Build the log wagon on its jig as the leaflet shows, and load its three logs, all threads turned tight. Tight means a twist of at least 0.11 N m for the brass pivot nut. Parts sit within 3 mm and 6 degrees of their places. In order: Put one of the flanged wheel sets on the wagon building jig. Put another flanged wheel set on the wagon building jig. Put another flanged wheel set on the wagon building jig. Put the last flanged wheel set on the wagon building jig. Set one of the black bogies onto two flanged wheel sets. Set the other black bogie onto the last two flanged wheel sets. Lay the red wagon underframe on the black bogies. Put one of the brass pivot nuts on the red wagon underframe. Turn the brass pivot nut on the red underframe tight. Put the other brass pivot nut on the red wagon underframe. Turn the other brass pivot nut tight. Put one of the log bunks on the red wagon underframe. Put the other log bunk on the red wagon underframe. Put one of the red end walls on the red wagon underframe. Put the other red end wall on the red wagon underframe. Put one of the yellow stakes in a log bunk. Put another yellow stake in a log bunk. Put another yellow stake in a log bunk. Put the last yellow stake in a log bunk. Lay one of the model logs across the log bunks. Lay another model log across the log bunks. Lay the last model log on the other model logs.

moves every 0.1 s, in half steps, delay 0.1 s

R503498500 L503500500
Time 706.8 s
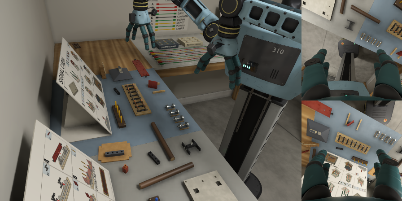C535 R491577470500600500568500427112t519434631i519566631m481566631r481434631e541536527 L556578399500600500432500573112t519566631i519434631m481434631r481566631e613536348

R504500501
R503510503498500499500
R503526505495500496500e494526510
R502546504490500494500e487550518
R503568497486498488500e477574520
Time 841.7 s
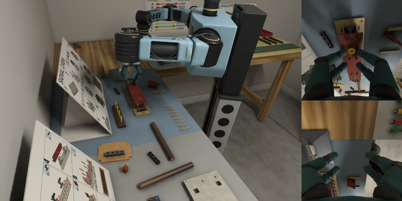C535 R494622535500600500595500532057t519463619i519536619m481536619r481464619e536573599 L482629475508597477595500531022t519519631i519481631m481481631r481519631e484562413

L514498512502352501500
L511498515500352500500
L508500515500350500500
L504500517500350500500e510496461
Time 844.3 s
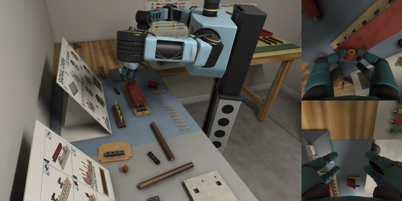C535 R494622535500600500595500532057t519463619i519536619m481536619r481464619e536573599 L477630481478597509462500407023t519520631i519481631m481481631r481519631e487557402

hold
Lm500504500r500495500
Lt500496500i500504500m500504500r500495500
Lt500498500m500504500r500495500
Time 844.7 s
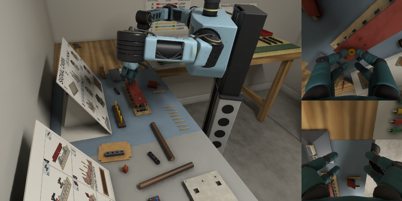C535 R494622535500600500595500532057t519463619i519536619m481536619r481464619e536573599 L477630481478597509462500407017t519516631i519484631m481485631r481514631e487557402

Lt500501500i500499500m500504500r500495500
Lm500504500r500495500
Lm500504500r500495500
Lm500504500r500495500
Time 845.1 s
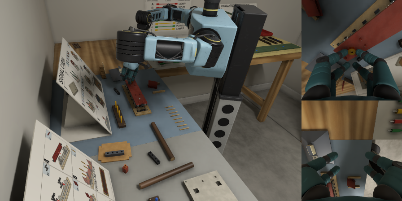C535 R494622535500600500595500532057t519463619i519536619m481536619r481464619e536573599 L477630481478597509462500407017t519516631i519484631m481489631r481509631e487557402

Lm500504500r500496500
Lm500504500
Lt500499500i500503500m500503499r500496498
Lt500493497i500511496m500511494r500488493
Lt500488495i500519492m500519489r500480488
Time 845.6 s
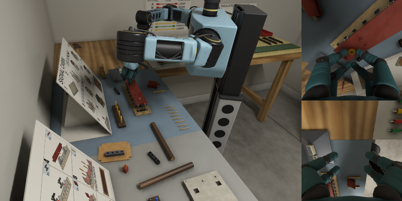C535 R494622535500600500595500532057t519463619i519536619m481536619r481464619e536573599 L477630481478597509462500407016t519516630i519484631m481492631r481506631e487557402

L501502498500502500500t500487495i500521491m500521488r500479488
L503502500500514500500i500519491
L504500501500528500500r500480488
L506500505502554501500e505496488
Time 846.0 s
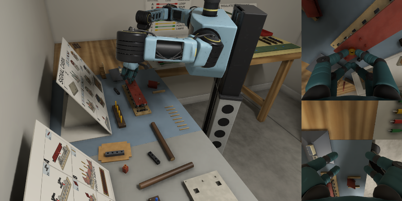C535 R494622535500600500595500532057t519463619i519536619m481536619r481464619e536573599 L477630481479597510459500409012t519514630i519486630m481493630r481504630e487557402

L508500507502578501500
L512500508500604500500
L515502507500622500500
L517502504500634500500
